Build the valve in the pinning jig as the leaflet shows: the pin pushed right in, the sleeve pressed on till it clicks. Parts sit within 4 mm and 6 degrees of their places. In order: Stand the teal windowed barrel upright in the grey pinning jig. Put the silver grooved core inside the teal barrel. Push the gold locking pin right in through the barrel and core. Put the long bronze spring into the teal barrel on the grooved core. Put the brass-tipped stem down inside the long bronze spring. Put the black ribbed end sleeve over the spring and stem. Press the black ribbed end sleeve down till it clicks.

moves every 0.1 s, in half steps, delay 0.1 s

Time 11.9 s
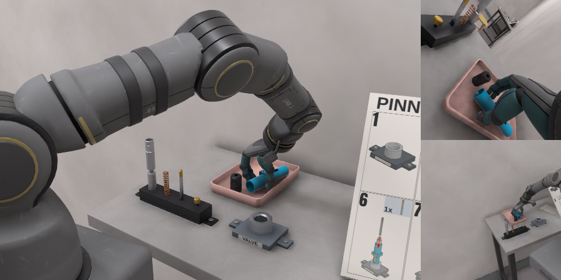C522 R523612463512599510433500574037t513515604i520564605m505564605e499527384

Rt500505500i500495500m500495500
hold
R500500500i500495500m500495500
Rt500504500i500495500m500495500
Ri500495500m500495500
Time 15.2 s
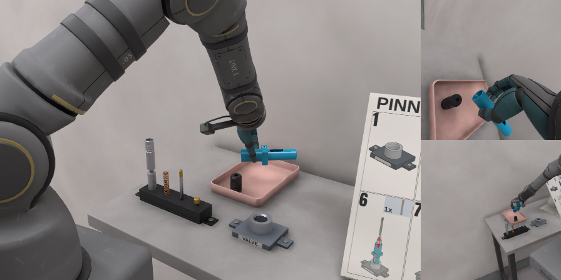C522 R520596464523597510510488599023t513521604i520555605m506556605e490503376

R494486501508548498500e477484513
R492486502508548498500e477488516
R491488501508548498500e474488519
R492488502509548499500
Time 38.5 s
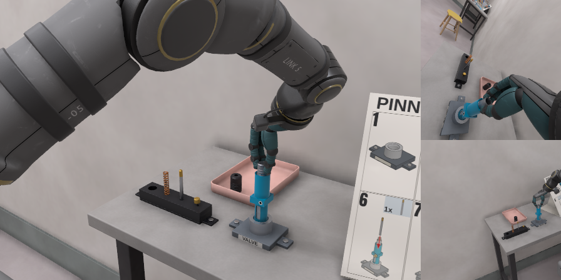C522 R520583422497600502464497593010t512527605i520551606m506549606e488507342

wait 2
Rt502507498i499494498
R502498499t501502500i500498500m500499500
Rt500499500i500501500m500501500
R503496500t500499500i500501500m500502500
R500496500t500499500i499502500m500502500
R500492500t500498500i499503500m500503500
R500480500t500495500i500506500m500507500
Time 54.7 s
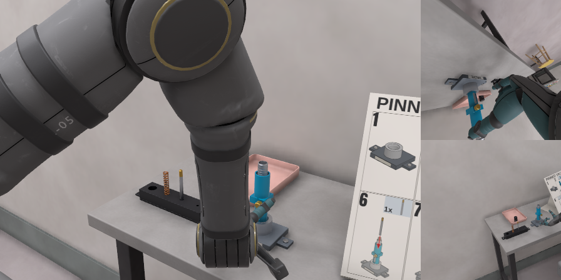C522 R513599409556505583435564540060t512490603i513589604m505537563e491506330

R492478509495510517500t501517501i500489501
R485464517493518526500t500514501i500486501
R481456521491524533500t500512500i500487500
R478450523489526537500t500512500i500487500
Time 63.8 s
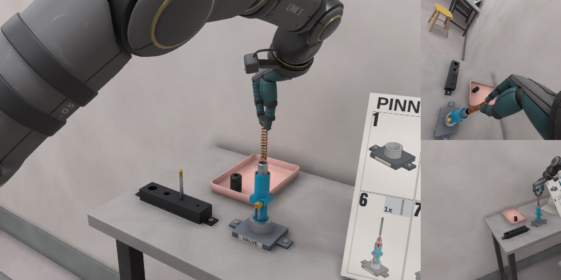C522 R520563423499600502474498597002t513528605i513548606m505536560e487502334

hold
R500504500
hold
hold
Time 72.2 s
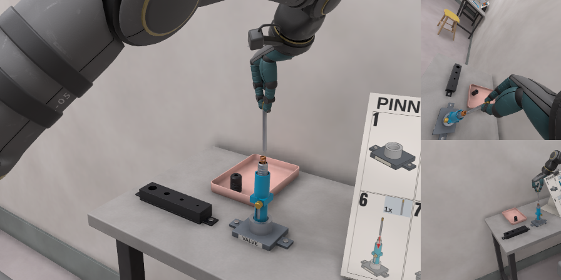C522 R520556423500600499467501594000t512531605i513547606m505537561e485501337

R502504499507500502500
R502508496514500504500
R503512495514500504500
R502514496
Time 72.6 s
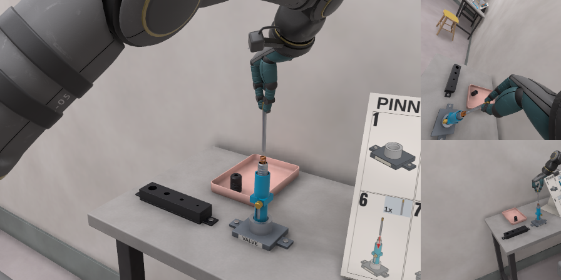C522 R520556423500600502467498594000t512531605i513547606m505537561e485501336

R500516497
R500516500
hold
R502506499
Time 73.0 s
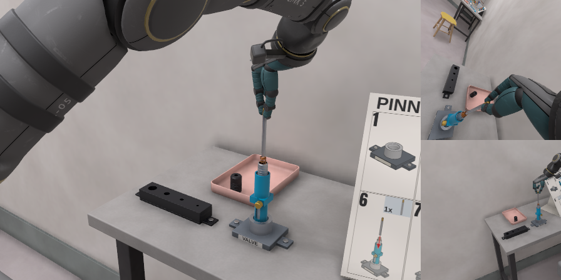C522 R520559423498600506467494594000t512531605i513547606m505537561e486501334

hold
hold
R500500500
hold
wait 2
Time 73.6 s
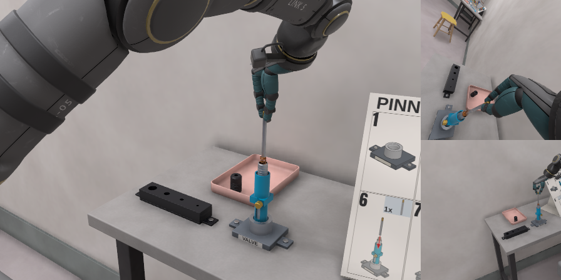C522 R520560423498600506467494594000t512531605i513547606m505537561e486502334

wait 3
R500512500
R500526500
R502546499
R502558499501500502500
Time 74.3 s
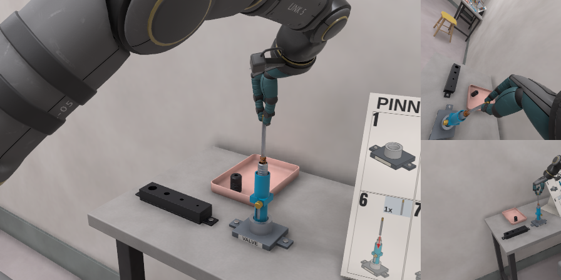C522 R520562423498600506467494594000t512531605i513547606m505537561e487502334

R502566499
R500566500
R500554500
R500542500
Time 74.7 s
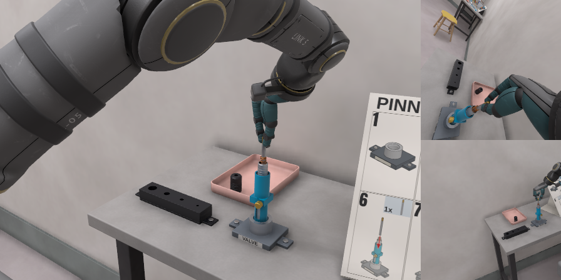C522 R520572423497600506467493594000t512531605i513547606m505537561e489505334

R500524500
hold
hold
hold
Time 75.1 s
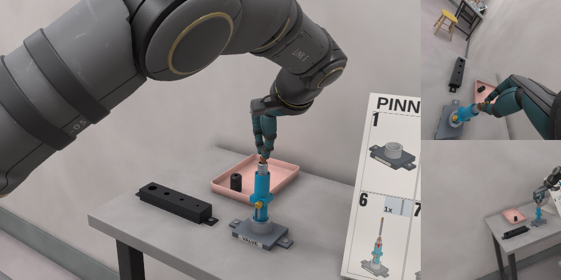C522 R520576423498600506467493594000t512531605i513547606m505537561e491507335

Rt501502499
R500498500t500501500i500499500
R500496500t500499500i500501500
Rt500499500i500501500
R502496499t500498500i500502500
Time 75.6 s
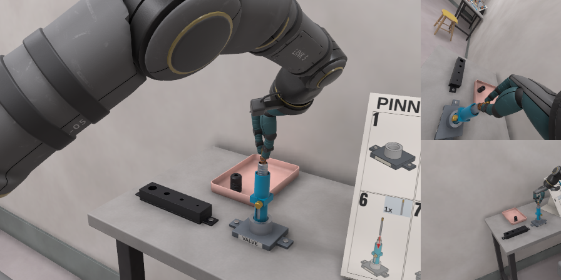C522 R520576423498600506467493594000t512530605i513548606m505537561e491507335

R502492499t500497500i500503500
R502480499t500494500i499507500
R500464500t500496500i499506499m500500501
R500440500t500498500i499503499
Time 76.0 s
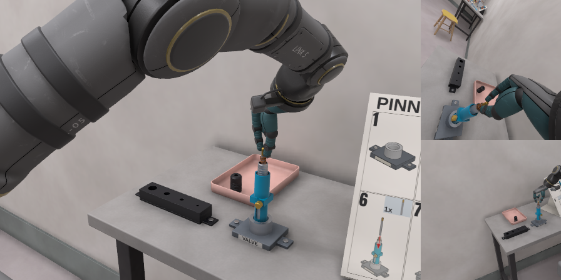C522 R520574423498600506467493594006t512525605i513552606m505537561e490507335

R500422500m500500501
R500420500m500500501
R497430500
R500454500
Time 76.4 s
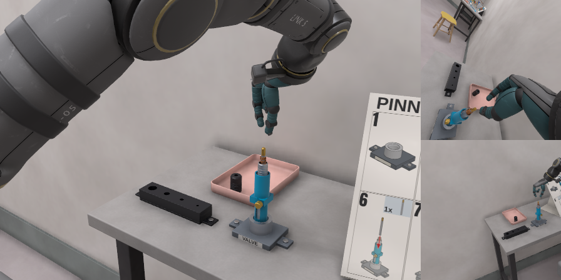C522 R520563423498600507467493594008t512524605i513554605m505537562e488503334

R500476500
hold
hold
hold
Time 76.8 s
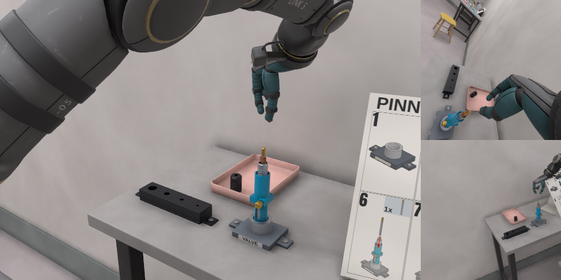C522 R520559423498600506467493594008t512524605i513554605m505537562e486502334

hold
Rt500497500i500505501m500500503
Rt500486502i500517502m499504519
Rt500474501i504527501m498522536
Rt501470498i504528498m499543537
Rt501478496i505519496m499547522
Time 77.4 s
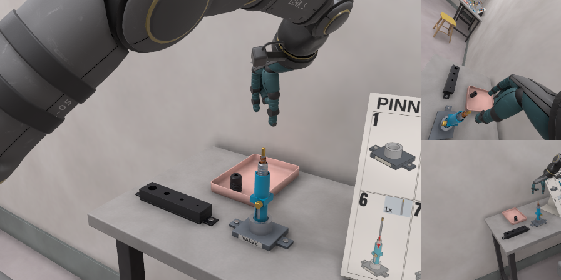C522 R520559423498600506467493594043t512506607i514576607m503547592e486502334

Ri505509498m502531506
Rm502516500
hold
hold
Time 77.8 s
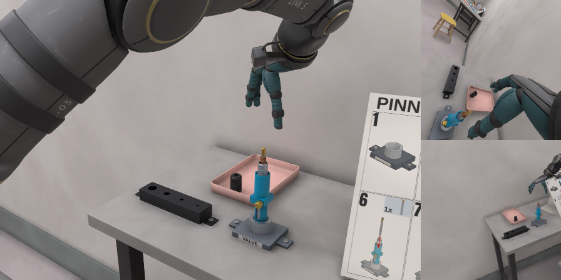C522 R520559423498600506467493594081t513490603i520588605m505588605e486502334

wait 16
R495514519500508500500t499509502i500495501m500497500
R491528540497516500500t499514502i500489501m500491500
R483548568497528500500t500517501i500486501m500488500
R479562589497534500500t500512500i500489500m500488500
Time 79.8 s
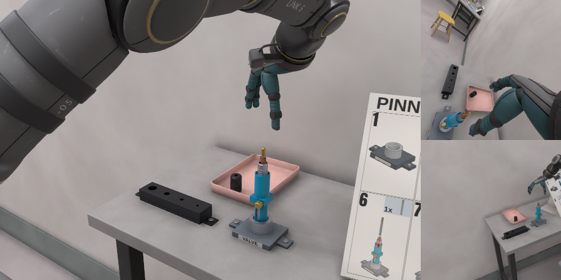C522 R520561425498600506470494595076t513497604i520583606m505586605e486502336

R477570599497540500500t500511500i500489500m500488500
R476574604497542500500i500490500m500488500
R475576603496542498500t500504500i500501500m500495500
R477580601496542498500t500505500i500502500m500501500
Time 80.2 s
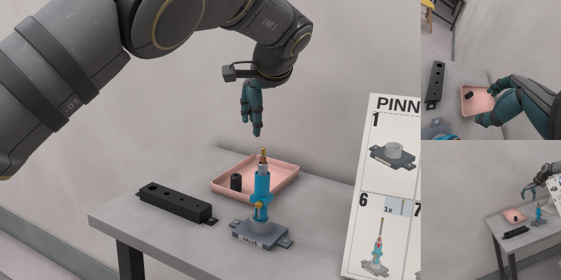C522 R516571439498600504490496599046t513511605i520568606m505570605e484506346

R477588596496542498500t500501500i500497500m500498500
R480594586497542500500t500502500i500496500m500495500
R483600571497540500500i500496500
R487600554499534498500t500502500i500500499m500499500
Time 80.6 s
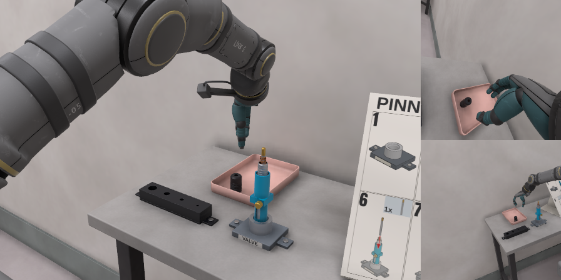C522 R513585455499600501513499599040t513514605i520567606m505567606e479514361

R491586533499524498500t500503500i500499500
R497566515t500501500i500498500m500499500
R499538506m500498500
Rt500499500
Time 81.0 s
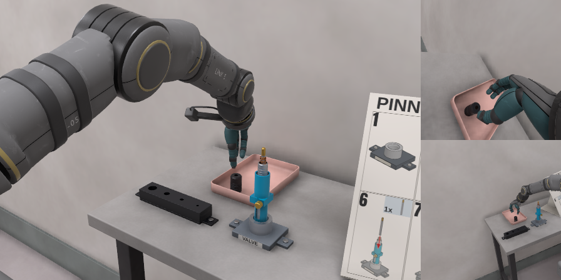C522 R511599462500600500528500596037t513516605i520565606m505566606e475524370

hold
hold
hold
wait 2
R502514499
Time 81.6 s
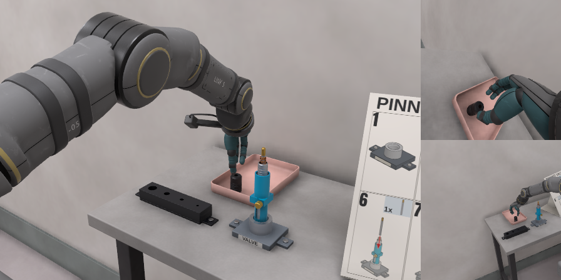C522 R511602462500600500529500596036t513515605i520564606m505564605e474525370

R502528499
R502542499
R500544497
R500534497
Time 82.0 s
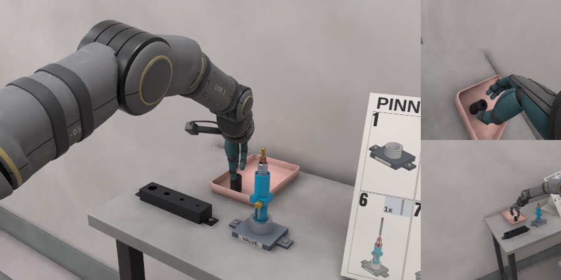C522 R511606462500600500529500596036t513515605i520564606m505564605e475527371

hold
hold
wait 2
R500498500500502500500
hold
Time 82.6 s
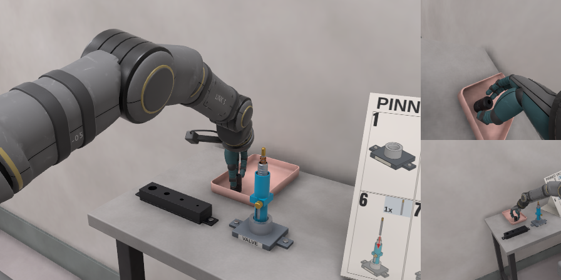C522 R511610462500600500529500596036t513515605i520564606m505564605e475530371

hold
hold
hold
Rt500505500i500494500m500495500
hold
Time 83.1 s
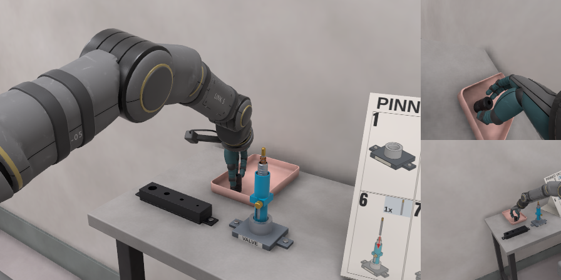C522 R511609462500600500529500596035t513516605i520563606m505564605e475530372

Rt500505500i500494500m500494500
Rt500505500i500494500m500494500
Rt500505500i500494500m500494500
Rt500505500i500494500m500494500
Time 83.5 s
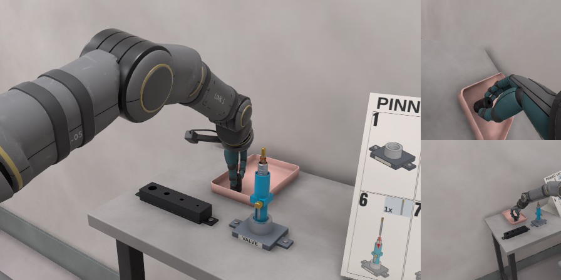C522 R511609462500600500529500596022t513522605i520555606m505556606e475530372

Rt500502499i500498499m500499499
Rt500505499i499498499m500498499
Rt500506498
Rt501507498i500497499m500497499
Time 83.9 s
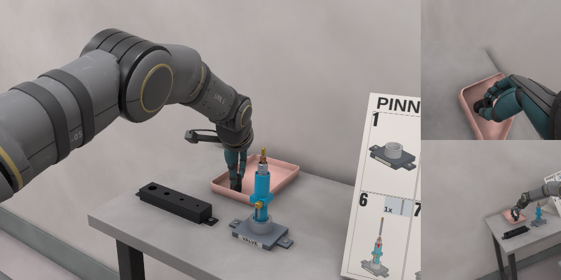C522 R511609462500600500529500596020t513522605i520554605m505555606e475530372

Rt501506499
hold
hold
R502482499
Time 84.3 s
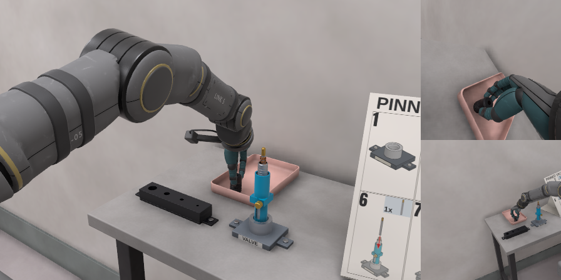C522 R511609462500600500529500596019t513522605i521553605m505555605e475530372

R502462499
R502434493499498498500
R503416485494494499500
R508404465487486500500
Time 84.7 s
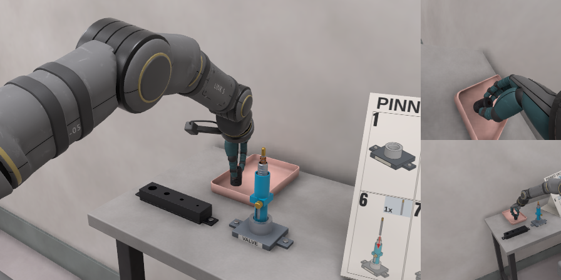C522 R511603461500600500529500596019t513522605i521553605m505555605e475527371

R513400443479476499500
R520400422474468500500
R522400410474464500500
R524400403480462501500
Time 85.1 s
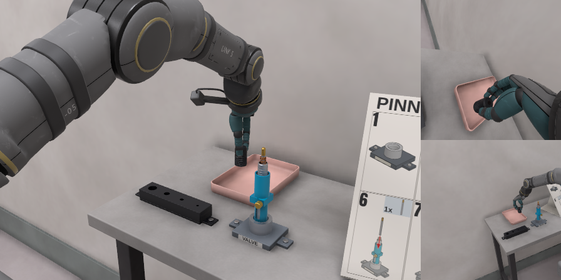C522 R513588452501599490517510598019t513522605i521553605m505555605e475517366

R524400399490460503500
R525400397504460505500
R525402397516460507500
R523414401525462508500
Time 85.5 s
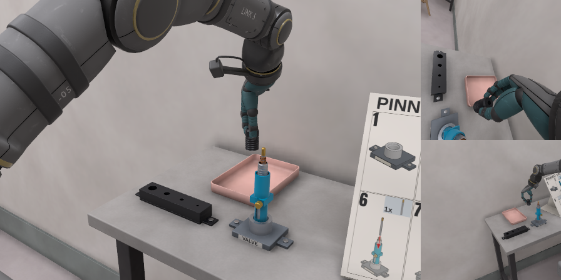C522 R517572437503599486495514599019t513522605i521553605m505555605e479506355

R521432408526466507500
R514470435521476506500
R508502462
R504518486
